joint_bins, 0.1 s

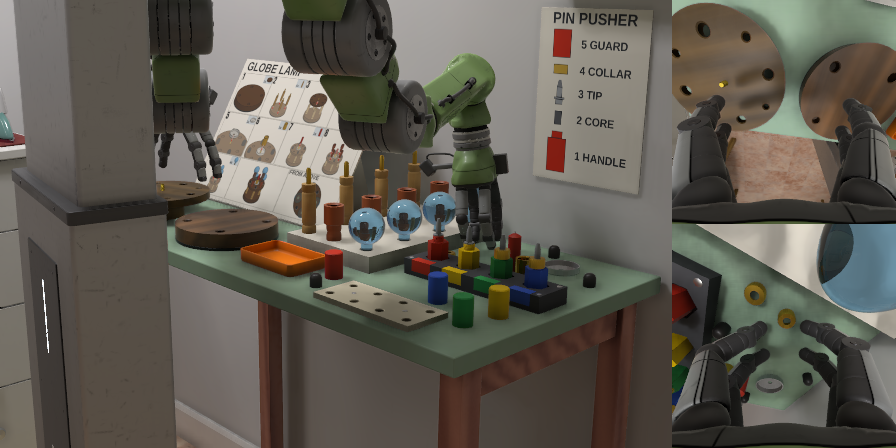R joints -32 27 9 62 130 121 129, 540 48 35, 9 -11 -99, 76 65 0, 36, tips 19 -26 146, 18 26 147, -18 26 146, -18 -26 147. L joints 69 -33 64 84 63 -152 104, 196 494 109, 0 0 -100, 34 -94 0, 126, tips 18 74 147, 18 -74 147, -18 -74 147, -18 74 147. Torso joints 750. Base. Camera -422 -1125 448, 49 84 -25, 86 -50 0

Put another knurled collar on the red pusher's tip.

128 129 127 127 129 127 129 68 128 128 128 128 128 128 128 128 128 128 128 128 128 128 128 128 128 128 128 255 128 128 128 128 128 128 128 128 128 128 128 128 128 128 128 128
